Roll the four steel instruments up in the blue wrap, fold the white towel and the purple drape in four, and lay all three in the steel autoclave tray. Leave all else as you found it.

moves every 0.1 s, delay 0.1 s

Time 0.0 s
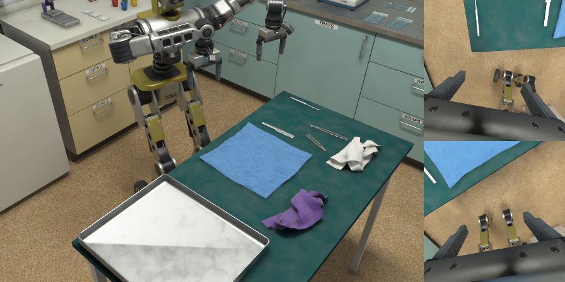C539 R495705595500600500416500446110e426661576 L564705652500600500416500446110e568649724

hold
B500500495
B500500481
B500500464
R499500499 L499500499 B500500450
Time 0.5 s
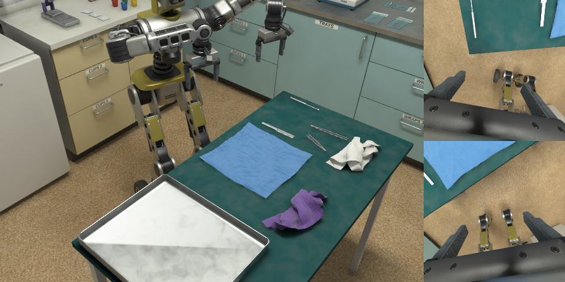C539 R490705593500600500413500451110e420661577 L562705645500600500413500451110e570649717

L499500499 B500500441
R499500500 B500500437
L500500499 B500500439
B500500448
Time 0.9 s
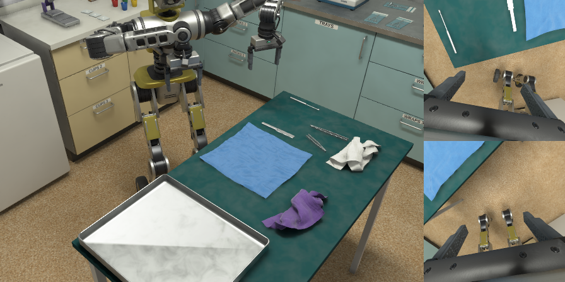C539 R471705587500600500405500468110e400661585 L552705625500600500405500468110e574648694

B500500461
L501500501 B500500478
R501500500 B502500494
R502500500 L501500502 B509500501
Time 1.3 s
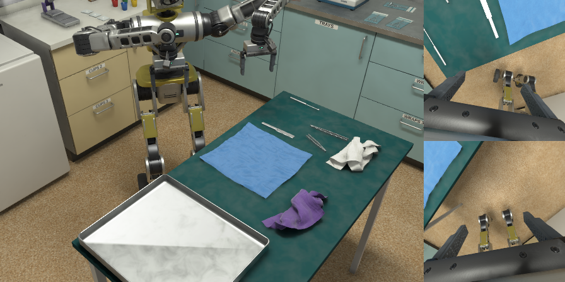C539 R464705585500600500403500475110e392661589 L547705617500600500403500475110e574649684

B520500502
B532500501
B542500501
B551500500
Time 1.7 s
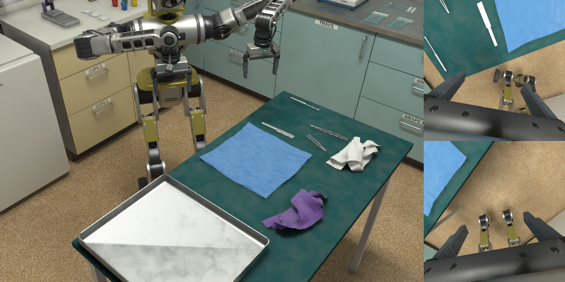C539 R468705573500600500403500475110e396661576 L551705606500600500403500475110e577649673

B557500501
B561500501
B563500501
B564500501
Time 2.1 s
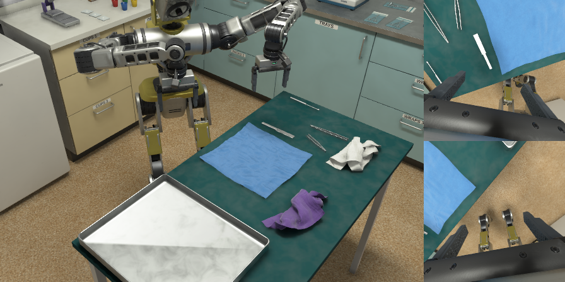C539 R475705547500600500403500475110e403661550 L558705580500600500403500475110e584649647

B562500501
B558500501
B552500501
B545500501
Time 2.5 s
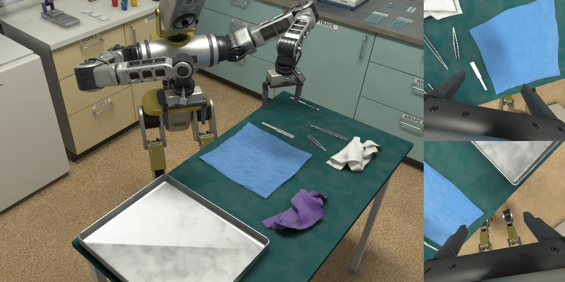C539 R482705521500600500403500474110e410661524 L564705555500600500403500474110e591649622

B537500501
B527500500
B515500500
B505500502
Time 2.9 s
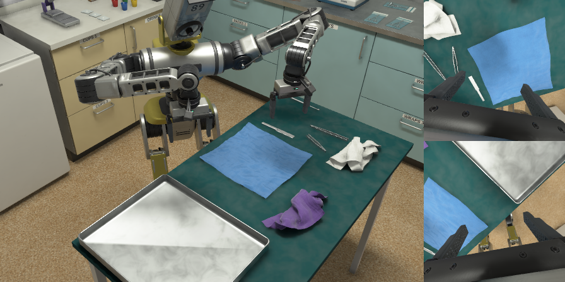C539 R485705509500600500403500474110e414661512 L568705542500600500403500474110e594649610

B500500509
B499500521
B500500534
B500500546
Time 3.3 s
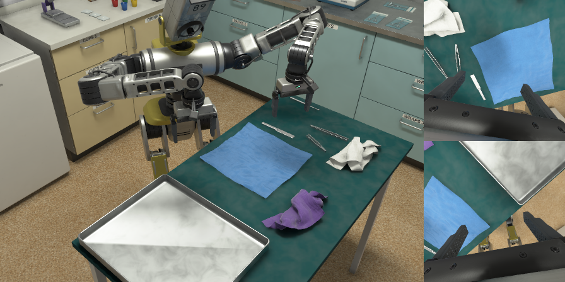C539 R491705510500600500405500468110e420661509 L572705549500600500405500468110e594649618

R501500501 B500500556
L501500501 B501500564
B501500569
B500500573
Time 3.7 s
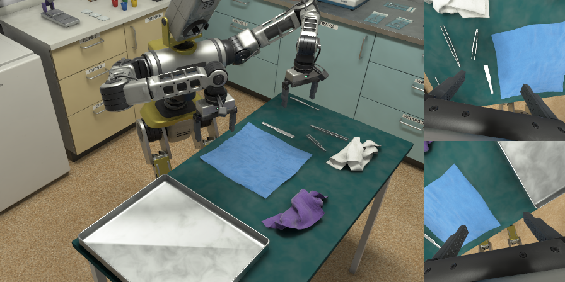C539 R510705516500600500413500451110e440661501 L582705569500600500413500451110e590649641

R500500500 B500500573
B500500571
B500500567
B500500560
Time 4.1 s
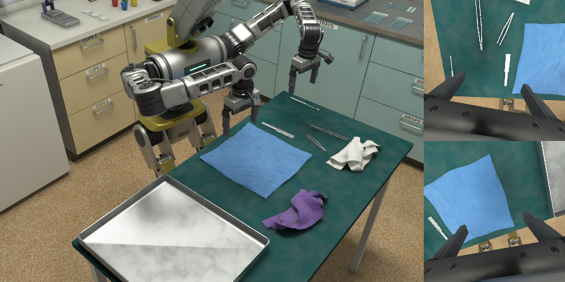C539 R530705527500600500426500433110e465661497 L588705595500600500426500433110e580649667

B500500551
B500500541
B500500529
R499500499 L499500499 B500500516
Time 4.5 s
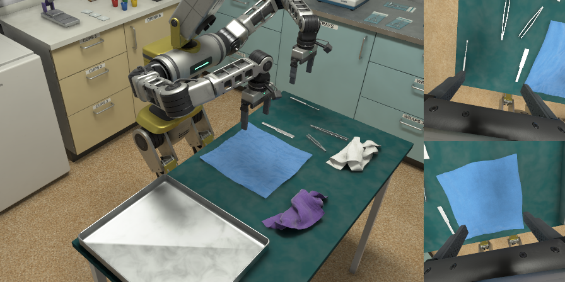C539 R539705535500600500435500424110e478661497 L589705609500600500435500424110e573649678

L499500498
hold
hold
hold
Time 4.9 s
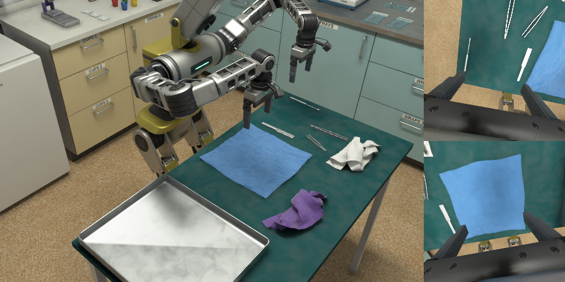C539 R540705536500600500436500423110e481661497 L589705611500600500436500423110e571649681

hold
R500500501
R500501504502501500500
R500501509505502500500
R501501513508503500500e498500499
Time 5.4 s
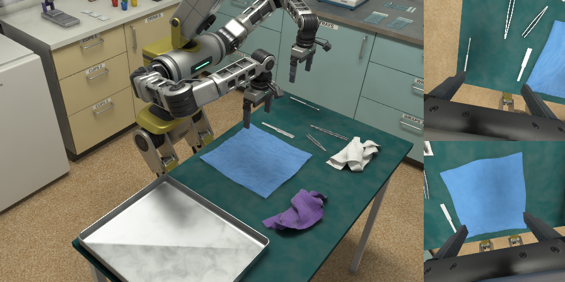C539 R540705538500600504435503424110e481662497 L589705611500600500436500423110e571649681

R501501517511505500500e497498499
R502500522514507500500e497500498
R502498526516508500500e498502498
R502495530519510501500e497504497
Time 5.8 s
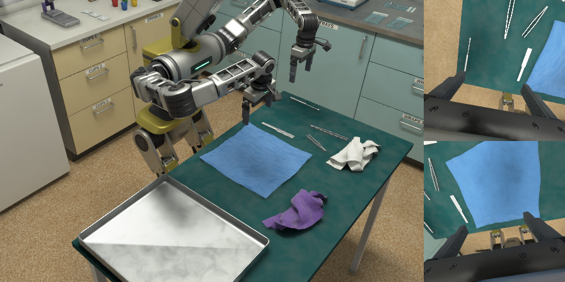C539 R541705546501598521429516431110e480661496 L589705611500600500436500423110e571649681

R503492533522512502500e497504497
R505487535524514503500e496502497
R507482535527517505500e496502497
R510477535529519507500e496503497
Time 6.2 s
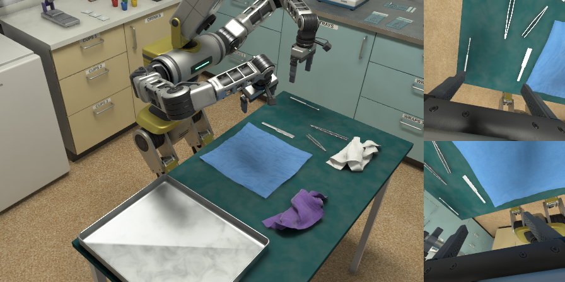C539 R544699563507582556415534461110e478663495 L589705611500600500436500423110e571649681

R514471532531521509500e496503497
R518466527532524511500e495505496
R523462519534526514500e495505496
R528460511536527517500e494504496
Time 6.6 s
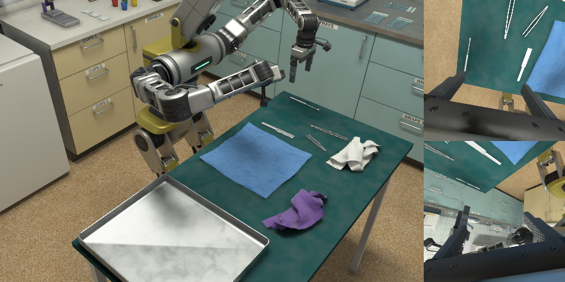C539 R552685575522549584404526510110e477664494 L589705611500600500436500423110e571649681

R534459500537529519500e494504496
R538462489538530522500e494505496
R541468477539531525500e494505496
R544476464539532527500e494505496
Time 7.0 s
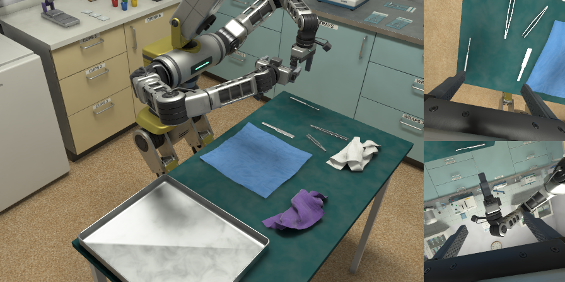C539 R568668570553510584420474554110e474666492 L589705611500600500436500423110e571649681

R544487452539533528500e494505496
R541500443539534529500e494505496
R535513436538535530500
R527525431536535529500
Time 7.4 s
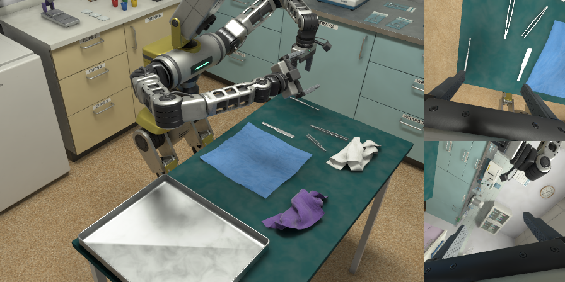C539 R586668545588501548475416548110e471667491 L589705611500600500436500423110e571649681

R517534429533535528500e493506496
R506540428528535527500e492505496
R495542431523533526500e491504496
R485542435519531525500e492502497
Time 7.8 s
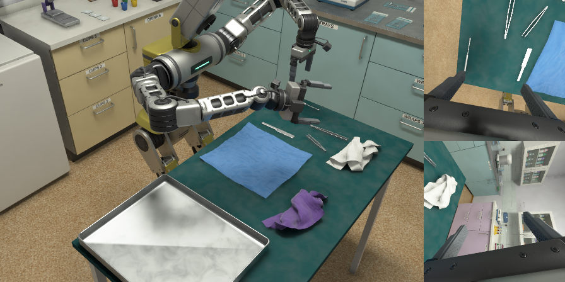C539 R589684514596528504527404504110e467669489 L589705611500600500436500423110e571649681

R476540441515529525500e491502497
R468535447512526525500e491503497
R462531454510522524500e491502497
R458527460508519524500e490501497
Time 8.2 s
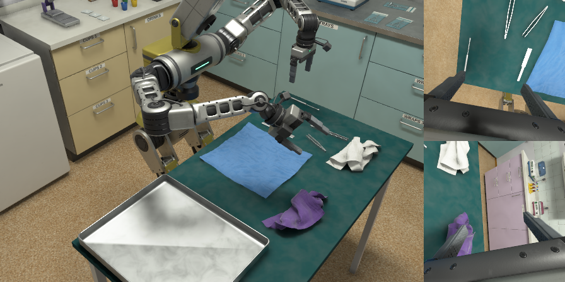C539 R577699493579558480552420472110e464670488 L589705611500600500436500423110e571649681

R456522468508516523500e493500498
R455518475508513522500e492501498
R455514482508510521500e492502498
R456511487508508520500e492503498
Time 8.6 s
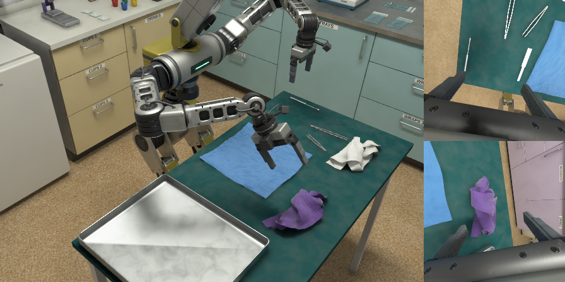C539 R555709479545586476568450447110e459671486 L589705611500600500436500423110e571649681

R458508492508506519500e495500499
R461505496509504517500e494500499
R465502498509502515500e495500499
R469500500508501513500e496501499
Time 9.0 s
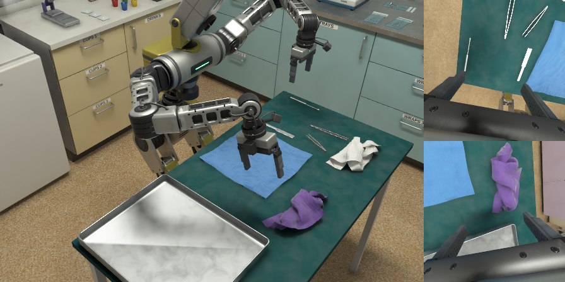C539 R539711477522596485573473437110e456672486 L589705611500600500436500423110e571649681

R472499501507501512500e496502499
R476499501506501510500
R481498502505500508500
R485498502505500506500
